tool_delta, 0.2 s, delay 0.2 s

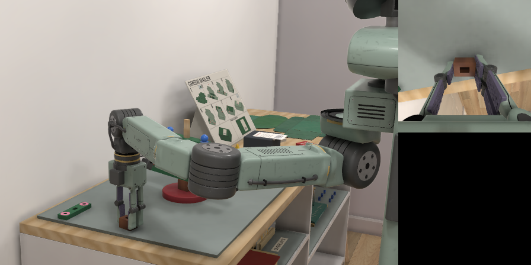R -169 550 1340, 0 100 0, 79 -1 -61, 37. Base. Camera 585, 0 24 97, 100 -2 0

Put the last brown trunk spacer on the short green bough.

R510498468500500500491 B500500500
